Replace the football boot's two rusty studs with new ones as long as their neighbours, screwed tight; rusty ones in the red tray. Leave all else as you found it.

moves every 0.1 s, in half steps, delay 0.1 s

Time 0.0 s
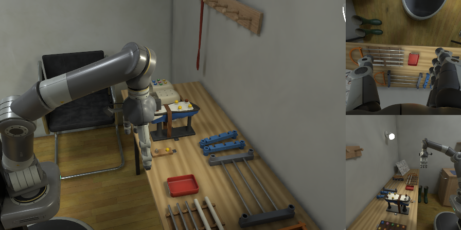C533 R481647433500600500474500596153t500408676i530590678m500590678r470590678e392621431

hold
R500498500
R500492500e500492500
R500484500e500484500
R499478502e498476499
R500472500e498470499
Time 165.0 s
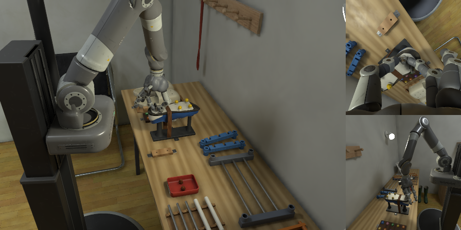C533 R489687554500600500405500530024t500476675i530606670m500523678r470608669e479544488

R500500500500396500500i500513490r500512491
R500500500500396500500t500499500i500509493r500508494
R500500500500396500500r500505496
R498500499500396500500
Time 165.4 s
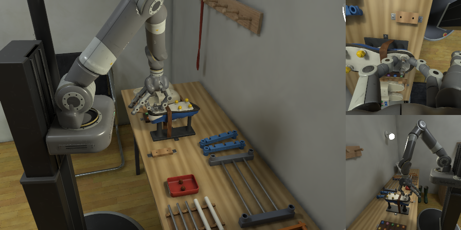C533 R489687554500600500408500460026t500475675i530622659m500524678r470623659e484547485

R498500499500398500500
R500502500500410500500t500504500m500496500e539532471
R500502500500444500500
R502504501500478500500i500500499m500496500r500502498
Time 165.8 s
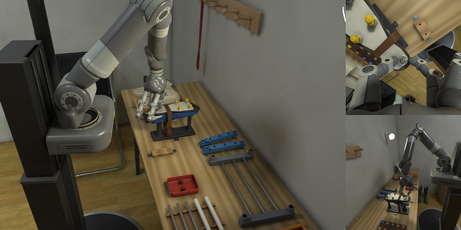C533 R489687554500600500462500408026t500474676i530624657m500523678r470623659e491552480

R499502502500494500500t500504500m500496500
Rt500504500m500496500
R501500498t500504500m500496500
Rt500504500m500496500
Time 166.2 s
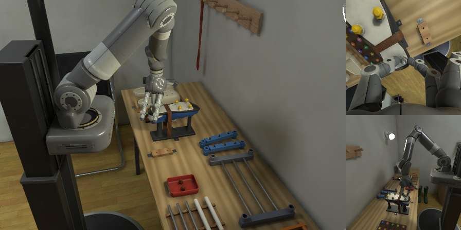C533 R489687554500600500472500404016t500479675i530620661m500519678r470622659e492554479

Rt500505498i500504496m500492497r500502498
R500500500500510500500t500515493i500501499m500477489r500499501
R501500498500546500500t500524488i500498502m500463479r500495504
R498500499500582500500t500526487i500495504m500462478r500492506
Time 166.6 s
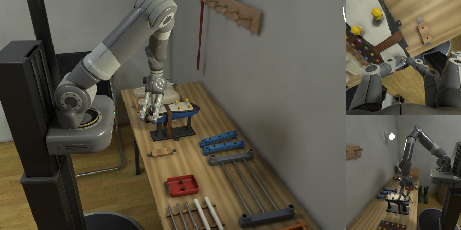C533 R489687554500600500468500405012t500481675i530618662m500516677r470622660e492554479

R498498499500598500500i500494504m500462478r500491507e464470526
R500498500500602500500i500494505r500492506
R500498500500602500500i500494504r500492505
R501498498500602500500i500492505r500493504
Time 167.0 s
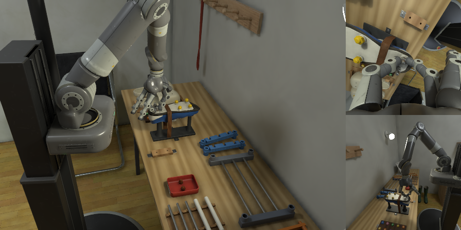C533 R489687554500600500414500448010t500482675i530611668m500515677r470613667e486549484

R500498500500604500500r500494503
R500498500500606500500r500493504
R501498498501606498500i500496502r500492504
R501498498501606498500
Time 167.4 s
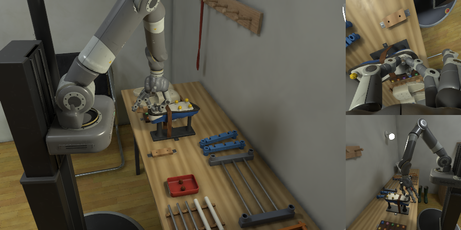C533 R489687554499600500404500526010t500482675i530604672m500515677r470604672e480545489

R500498500500574500500i500496502r500495502
R501498498500528500500t500523489i500497501m500465481r500496502
Rt500511496i500499500m500483493r500499500
R500498500500496500500t500499500i500502499m500499500r500502499
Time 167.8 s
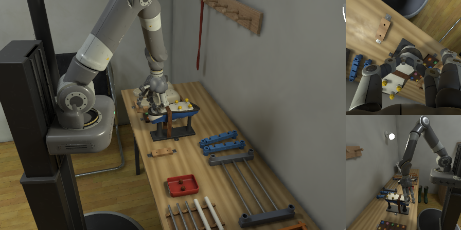C533 R489687554500600500431500572010t500482675i530600674m500515677r470597675e475543492

Rt500498500m500501500
R501496498500496500500t500497500m500503500
R501496498498466499500t500497499m500503499
R500496500498424499500t500495500i500508495m500505500r500510495
